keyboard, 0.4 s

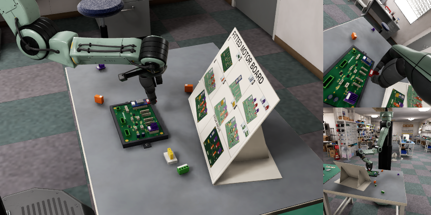R -59 725 1104, 12 99 7, -25 -4 97, 3, tips 20 40 148, 21 71 151, 8 54 77, -14 51 68. Base. Camera 819, -2 57 82, 100 4 0

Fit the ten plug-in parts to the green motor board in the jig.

> a9 f38 s21 q1 x3
